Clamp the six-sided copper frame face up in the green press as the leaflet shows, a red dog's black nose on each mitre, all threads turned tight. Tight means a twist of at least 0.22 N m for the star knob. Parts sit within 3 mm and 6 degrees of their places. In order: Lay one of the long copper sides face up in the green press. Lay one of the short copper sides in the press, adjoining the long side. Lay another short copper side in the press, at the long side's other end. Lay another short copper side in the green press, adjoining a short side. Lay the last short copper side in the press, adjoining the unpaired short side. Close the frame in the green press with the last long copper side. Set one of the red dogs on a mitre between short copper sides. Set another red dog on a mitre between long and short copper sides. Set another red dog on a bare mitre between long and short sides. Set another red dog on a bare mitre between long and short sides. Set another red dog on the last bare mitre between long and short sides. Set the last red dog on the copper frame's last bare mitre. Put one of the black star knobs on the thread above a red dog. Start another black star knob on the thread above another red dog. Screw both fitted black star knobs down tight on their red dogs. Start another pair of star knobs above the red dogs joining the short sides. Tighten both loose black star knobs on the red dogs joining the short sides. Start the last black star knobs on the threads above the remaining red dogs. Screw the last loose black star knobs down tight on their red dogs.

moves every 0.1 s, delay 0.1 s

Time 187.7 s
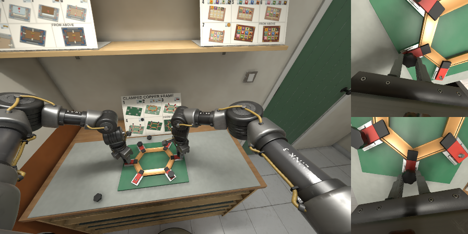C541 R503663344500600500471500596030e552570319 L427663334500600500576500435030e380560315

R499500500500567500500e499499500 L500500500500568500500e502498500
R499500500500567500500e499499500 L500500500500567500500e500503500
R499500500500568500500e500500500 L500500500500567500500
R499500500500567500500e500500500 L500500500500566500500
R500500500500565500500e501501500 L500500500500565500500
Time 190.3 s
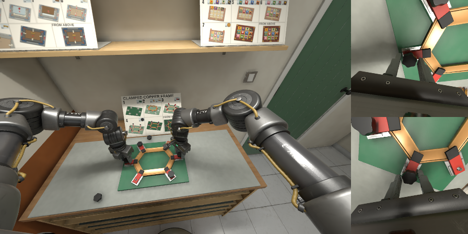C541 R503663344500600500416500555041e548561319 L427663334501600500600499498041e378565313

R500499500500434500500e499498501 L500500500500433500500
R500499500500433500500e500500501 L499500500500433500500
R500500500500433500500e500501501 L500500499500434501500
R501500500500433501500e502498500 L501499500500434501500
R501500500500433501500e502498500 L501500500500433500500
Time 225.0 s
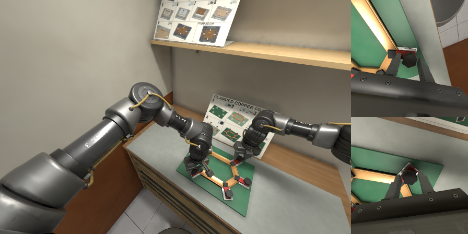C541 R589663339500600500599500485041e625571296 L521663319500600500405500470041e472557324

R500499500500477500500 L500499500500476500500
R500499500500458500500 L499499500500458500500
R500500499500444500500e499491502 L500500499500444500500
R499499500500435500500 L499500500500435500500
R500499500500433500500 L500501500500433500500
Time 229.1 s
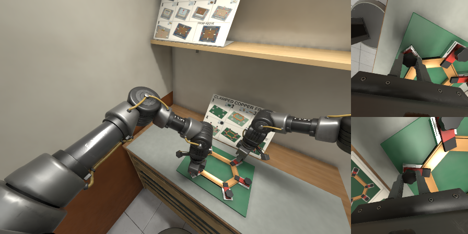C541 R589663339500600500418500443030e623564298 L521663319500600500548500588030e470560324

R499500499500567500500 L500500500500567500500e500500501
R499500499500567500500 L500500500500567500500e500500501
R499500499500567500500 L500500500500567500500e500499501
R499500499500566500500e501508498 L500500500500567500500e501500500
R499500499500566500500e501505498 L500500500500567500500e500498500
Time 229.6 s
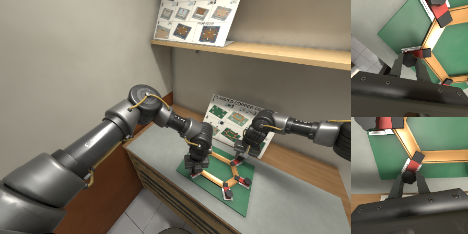C541 R589663339500600500413500549030e624569297 L521663319500600500600500496030e470559324

R499500499500567500500e501501499 L500500500500567500500e502499499
R499500499500567500500 L500500500500566500500e500501500
R499500499500567500500e500499500 L500500500500567500500e498502500
R499500499500567500500 L500500500500567500500e500500501
R499500500500567500500e500500500 L500500500500567500500e500501500
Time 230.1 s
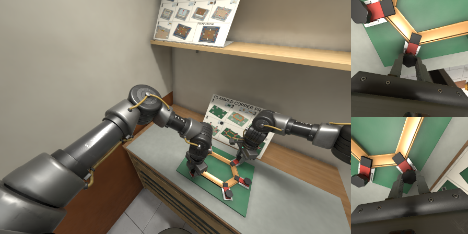C541 R589664339500600500505500600030e625571296 L521663319500600500541500409030e470559324

R499500500500567500500e500499500 L500500500500567500500e500500500
R499500500500567500500 L500500500500567500500e501499500
R499500500500567500500e500499500 L500500500500567500500e501499499
R499500500500564500500e499499501 L500500500500565500500e501498498
R499500500500553500500 L500500500500553500500
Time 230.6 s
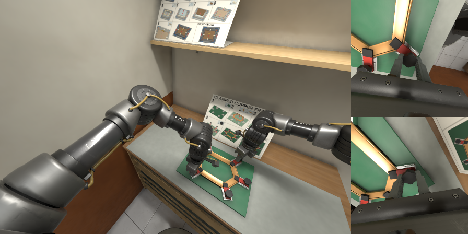C541 R589664339500600500595500530030e625571296 L521664320500600500428500430030e471559324

R499500500500538500511 L500500500500538500511
R499500500500521500500 L500500500500520500500
hold
L499499500500502500500
hold
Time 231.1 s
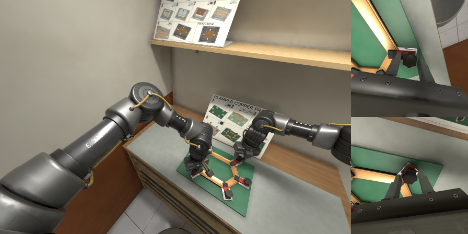C541 R589664339500600500599500484041e625572296 L521663319500600500405500470041e472557323

hold
hold
R501500500500489500500 L500500500500489500500
R500500500500476500500 L500500500500476500500
R500500500500458500500e500492501 L500501499500458500500
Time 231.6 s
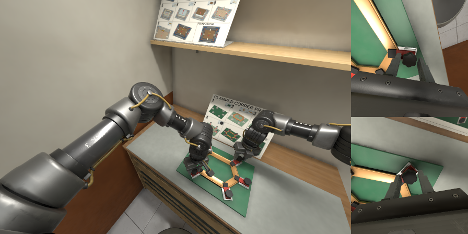C541 R589664339500600500600500493041e625572296 L521663320500600500407500462041e472557324

R499500500500445500500 L500501499500444500500
R500500500500436500500 L500500499500435500500
R500499500500434500500e497488504 L500500500500434500500
R500500500500432500500 L500500500500433501500
R500499500500433500500 L500500500500434501500
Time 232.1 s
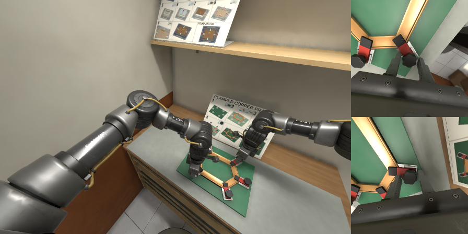C541 R589664339500600500563500577041e625568297 L521663319500600500478500402041e468565325

R500500499500434500500 L499500500501434500500
R500499500500433500500e496488503 L499500500501433500500e496508501
R500500500500434500500 L500500500501433500500e499504500
R499499500501433500500 L501500500500433500500e501499500
R500500499500433500500 L500500499500433500500e500499500
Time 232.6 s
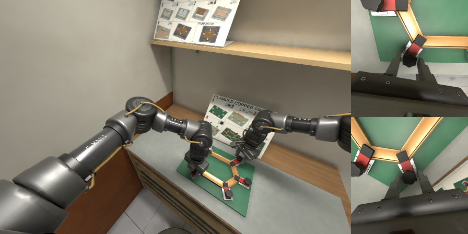C541 R589664339500600499459500591041e623562299 L521663319500600500578500437041e466570325

R500500500500433500500 L500500499500433500500e500499500
R500499500500433500500 L500499500500433500500e500499500
R500500500500433500500e498495500 L500500500500433500500e501501499
R500499500500433500500 L500500500500433500500e501498500
R500500500500434500500e501501500 L500500499500433500500
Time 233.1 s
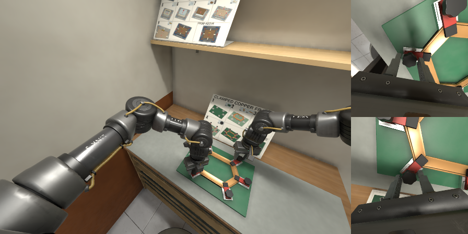C541 R589664339500600499400500492041e621558301 L521663319500600500586500552041e466570325

R500500500500433500500e501502499 L500500500500433500500e500500500
R500500500500433500500 L500499500500433500500e499499500
R500501500500433500500e501501499 L499501500500433500500e501498500
R499499500500433500500e503501500 L500500499500433500500e500498500
R500500499500433500500 L499500500500434500500e501500500
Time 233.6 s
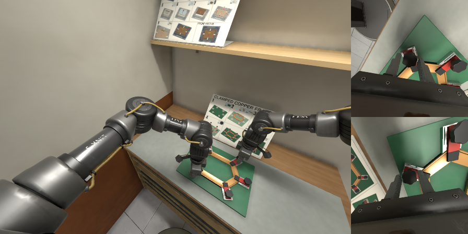C541 R589664339501600500453500412041e620557301 L521663319500600500502500600041e466570325

R500499500500436501500e501500499 L500499500500436500500e500501500
R500499500500448500500 L500500500500448500500e499499500
R499500500500462500483 L500500500500462500483
R500500500500480500500 L500500500500480500500
R500500500500492500500
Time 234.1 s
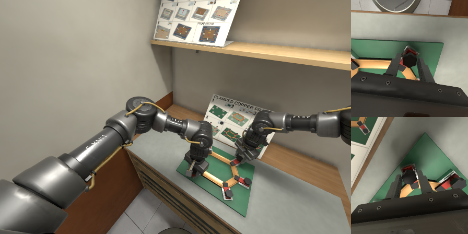C541 R589663339500600500539500408030e620557301 L521663319500600500424500565035e466570325

hold
hold
R500500500500500500492
R500500500500502500500 L500500499500502500492
R500500500500511500500 L500500499500511500500
R500500500500523500500 L500500499500523500500
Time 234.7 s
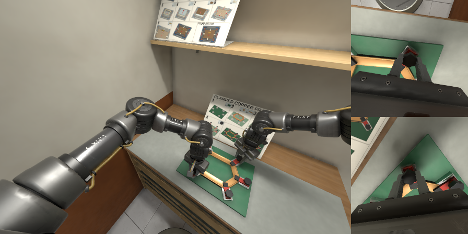C541 R589663339500600500540500408030e620557301 L521663320500600500424500565030e466571325

R500500500500541500500 L500500499500541500500e504487500
R500500500500556500500 L500500500500555500500
R500500500500565500500 L500500500500565500500
R500500500500566500500 L500500500500566500500
R500500499500567500500 L500500500500567500500e509480497
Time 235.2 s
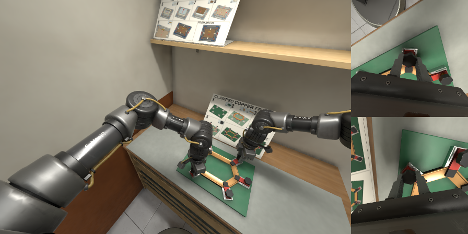C541 R589663339500600500471500404030e622560300 L521662319500600500483500599030e468564325

R500500499500567500500 L500500500500567501500
R500500499500567500500 L500500500500567501500e508489497
R499500499500567500500 L500500500500567500500e501499499
R499500499500566500500 L500500500500566500500e501499500
R499500499500567500500 L500500500500567500500e501499501
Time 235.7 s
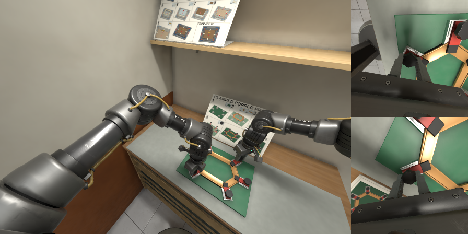C541 R589663339500600500400500495030e624568297 L521663319500600500587500549030e471559324

R499500499500567500500e501507499 L500500500500567500500e500503500
R499500499500568500500 L500500500500568500500
R499500499500567500500e502507497 L500500500500567500500e501501501
R499500499500567500500e501503498 L500500499500567500500e500502500
R499500499500567500500 L500500500500567500500e499504502
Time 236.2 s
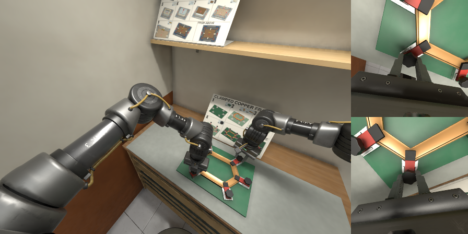C541 R589663339500600500442500581030e625570296 L521663319500600500588500453030e471558324

R499500500500567500500e500498500 L500500500500568500500e500501500
R499500500500566500500 L500500500500567500500e501499500
R499500500500567500500e500500500 L500500500500567500500e501499500
R499500500500568500500e500499500 L500500500500567500500e499501500
R499500500500567500500 L500500500500567500500e500500501
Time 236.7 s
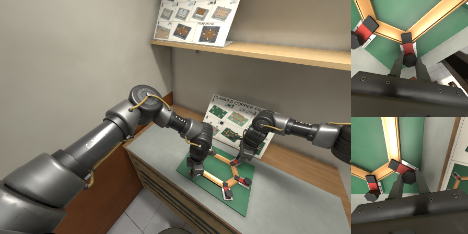C541 R589664339500600500547500588030e625571296 L521663320500600500497500400030e471559324

R499500500500567500500e500499500 L500500500500567500500e500499500
R499500500500565500500e500500500 L500500500499565500500e500501500
R499500500500552500500 L500500500499552500500
R499500500500537500511 L500500500500537500511
R499500500500520500500 L500500500500521500500
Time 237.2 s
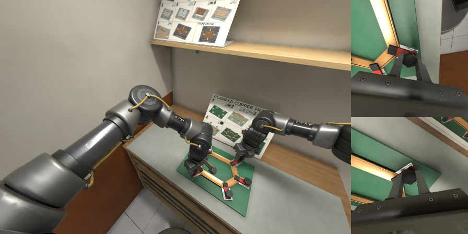C541 R589664339500600500600500503030e625571296 L521664320500600500412500453030e471559324

R500500500500509500500
R500500500
hold
hold
hold
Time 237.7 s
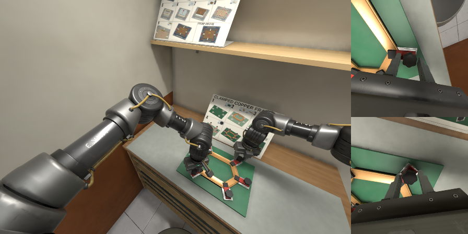C541 R589664339500600500599500484041e625572296 L521664319500600500405500470041e472558324

R500500500500489500500 L500500499500489500500
R500500500500476500500 L500500499500476500500
R499499500500458500500e499491502 L499500500500458500500
R499499500500444500500 L500499500500444500500
R499499500500436500500 L500500500500436500500
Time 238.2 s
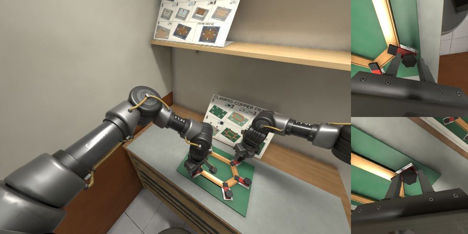C541 R589664339500600500597500523041e625571296 L521664319500600500423500436041e470560324

R500500500500434500500e497489504 L500500500500434500500
R500500500500434500500 L499500500500434500500
R500500500500433500500 L499500500500433500500
R500500499500433500500 L500500500501433501500e496511500
R500499500501433500500e497487504 L500500499501433501500e501505499
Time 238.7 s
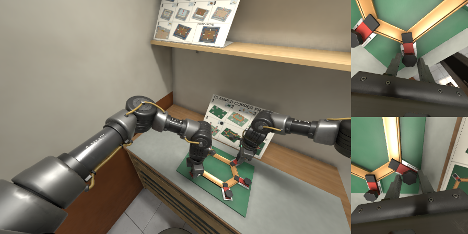C541 R589664339500600499513501599041e624565298 L521664320500600500533500406041e466570325

R500499500501433500500 L500500499500434500500e501501500
R500499500500433500500 L501499500500433500500e498501500
R499501499500433500500 L500500500500433500500e500501500
R499500500500434500500 L500500500500434500500e501498500
R500499500500433500500 L499500500500433500500e501500500
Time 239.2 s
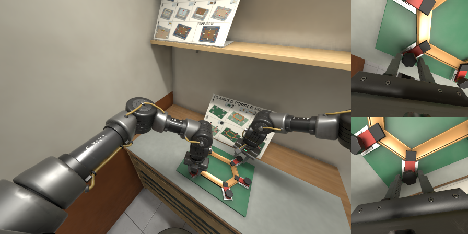C541 R589664339500600500424500564041e622560300 L521663320500600500597500476041e466571325

R501499499500433500500e498496501 L500500499500433500500e501498500
R500499500500433500500e501501500 L500500499500432500500e500501500
R500501500500434500500 L500500499500434500500e501499500
R500500501500433500500e500500500 L500500500500434500500e500499500
R500500500500433500500e502501499 L500500500500434500500e500499500
